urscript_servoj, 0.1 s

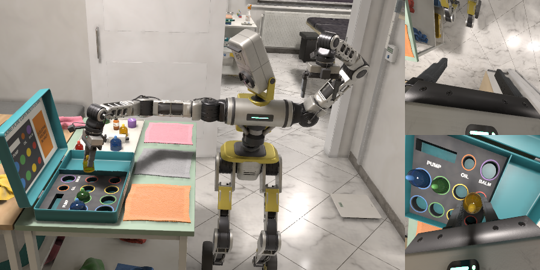R joints 90 91 -75 64 -103 92 30, 334 -707 129, 13 -20 -97, -85 -53 -1, 40. L joints -13 147 61 86 -30 115 -130, 287 184 441, 0 0 -100, 0 100 0, 110. Torso joints 328. Base. Camera 1758 -276 955, -90 1 -43, -1 100 5
servoj([1.5785, 1.5800, -1.3135, 1.1173, -1.8046, 1.5995, 0.5189]) # right
rq_move(163) # right
servoj([-0.2204, 2.5591, 1.0708, 1.4969, -0.5195, 2.0081, -2.2750]) # left
rq_move(0) # left
set_torso([0.328])
set_base([0.000, 0.000, 0.0000])

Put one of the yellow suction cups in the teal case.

servoj([1.5533, 1.4720, -1.3082, 0.9989, -1.7996, 1.5467, 0.4019]) # right
rq_move(170) # right
servoj([-0.2199, 2.5597, 1.0710, 1.4969, -0.5186, 2.0086, -2.2743]) # left
set_base([0.000, 0.000, -0.0002])
